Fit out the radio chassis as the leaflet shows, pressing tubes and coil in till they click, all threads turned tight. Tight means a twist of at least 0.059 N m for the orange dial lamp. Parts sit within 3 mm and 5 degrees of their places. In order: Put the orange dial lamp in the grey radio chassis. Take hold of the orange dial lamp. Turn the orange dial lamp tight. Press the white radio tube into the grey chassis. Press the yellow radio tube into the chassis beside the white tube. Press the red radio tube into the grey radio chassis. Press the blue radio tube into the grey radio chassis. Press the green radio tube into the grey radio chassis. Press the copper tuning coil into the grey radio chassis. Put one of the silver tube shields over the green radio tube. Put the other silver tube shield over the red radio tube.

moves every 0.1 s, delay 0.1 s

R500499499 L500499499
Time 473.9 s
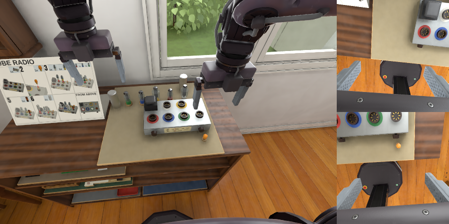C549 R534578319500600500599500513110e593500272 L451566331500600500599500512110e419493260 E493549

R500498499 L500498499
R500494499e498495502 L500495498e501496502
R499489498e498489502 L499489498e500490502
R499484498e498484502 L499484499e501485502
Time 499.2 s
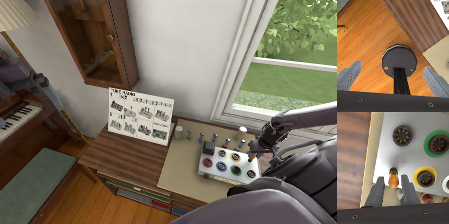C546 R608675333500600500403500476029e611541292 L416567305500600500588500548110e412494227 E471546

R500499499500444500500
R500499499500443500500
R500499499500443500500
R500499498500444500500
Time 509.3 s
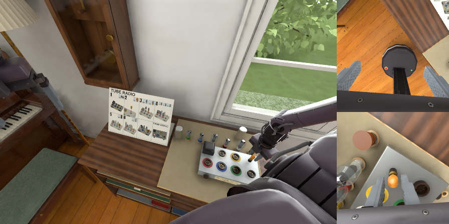C546 R608675333500600500535500406028e608539296 L416567305500600500588500548110e412494227 E471546

hold
hold
R500500499
hold
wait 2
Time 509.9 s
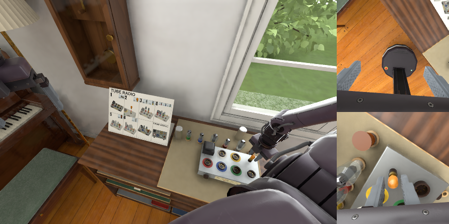C546 R609675333500600500535500406028e608539296 L416567305500600500588500548110e412494227 E471546

R499499499500500500483
hold
hold
hold
hold
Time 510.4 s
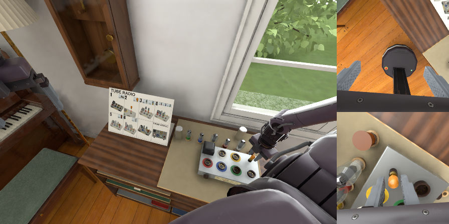C546 R609676333500600500535500406017e608539296 L416567305500600500588500548110e412494227 E471546

hold
R500499499500509500500
R500499499500526500493
R500499499500540500500
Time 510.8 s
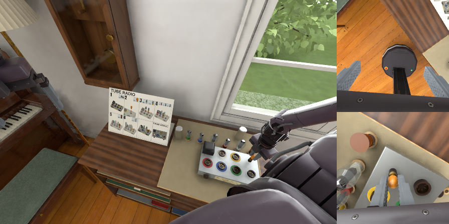C546 R609676333500600500517500402017e608539295 L416567305500600500588500548110e412494227 E471546

R499499499501548500504
R499499499501553500500
R499499499500554500500
R500499499500554500500
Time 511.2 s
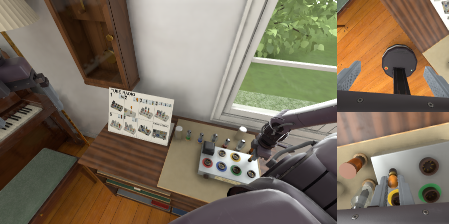C546 R608676333500600499435499424017e610541294 L416567305500600500588500548110e412494227 E471546

R500499500501554500500
R500499500501554500500
R500499500500554499500
R500499500500554500500
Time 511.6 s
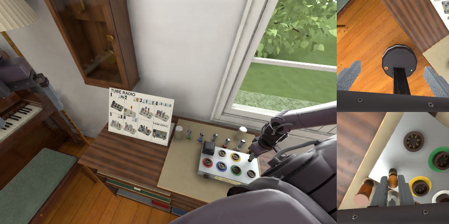C546 R608676333500600499401500486017e611542292 L416567305500600500588500548110e412494228 E471546

R500499500501554500500
R500499500501553499500
R501499500500554499500
R501499500500554500500
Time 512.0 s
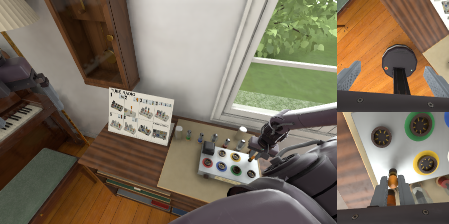C546 R608676333500600499429500571017e612543291 L416567305500600500588500548110e412494228 E471546

R501499500501554500500
R501499500501554499500
R501499500500554499500
R501499500500554500500
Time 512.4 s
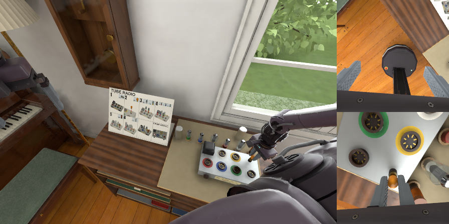C546 R608676333500600499494501600017e612544290 L416567305500600500588500548110e412494228 E471546

R501499499501554499500
R501498499501554499500
R502498499500554500500
R501498499500554500500
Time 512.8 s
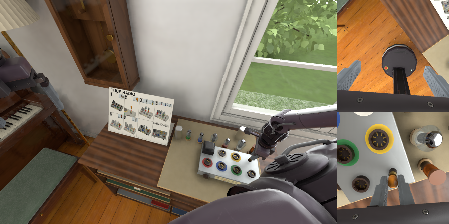C546 R608676333499600500569501572017e613544289 L416567305500600500588500548110e412494227 E471546

R501498498500554499500
R501498498500554499500
R501498498500554499500
R501498498500554500500
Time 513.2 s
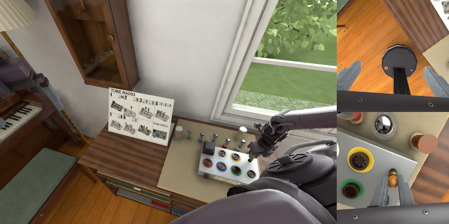C546 R608676333500600500600500498017e613545288 L416567305500600500588500548110e412494227 E471546

R500498498500554500500
R500498498500550499500
R500498498500545499500e502505497
R500498498500533500500
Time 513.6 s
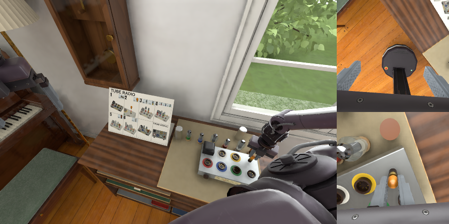C546 R608676333500600500567500425017e614545287 L416567305500600500588500548110e412494227 E471546

R500498498500515500500
hold
hold
R500498499500500500511
hold
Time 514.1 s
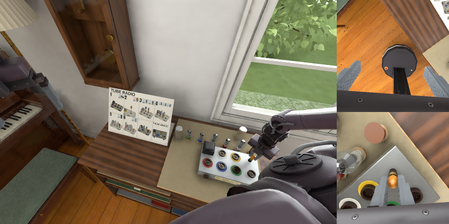C546 R608676333500600500561500421017e614546287 L416567305500600500588500548110e412494227 E471546

hold
hold
R498499498500497500500
R498500499500484500500
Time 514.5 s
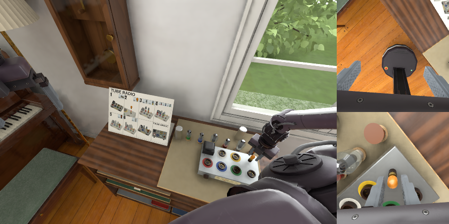C546 R609675333500600500561500421028e614546287 L416567305500600500588500548110e412494227 E471546

R499500499500469500500
R500499499500459500500
R500499498500453500500
R500499498500451500500
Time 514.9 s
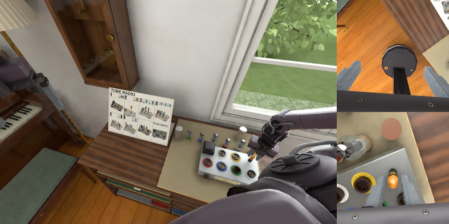C546 R608676333500600500592500460028e614545288 L416567305500600500588500548110e412494227 E471546

R500499498500451500500
R499498499500451500500
R499499499500451500500
R500499499500450500500
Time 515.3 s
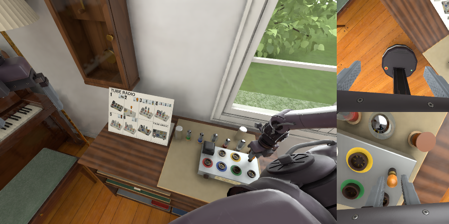C546 R608675333500600500594500534028e613544289 L416567305500600500588500548110e412494227 E471546

R500499499500451500500
R500499499501456500500
R500499499501463500500
R500499498500479500500
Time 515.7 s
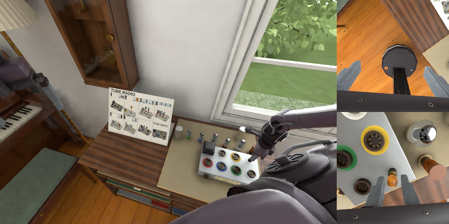C546 R609676333500600500545500589028e612543289 L416567305500600500588500548110e412494227 E471546

R499499498500493500500
hold
R500499499
R500499499500501500483
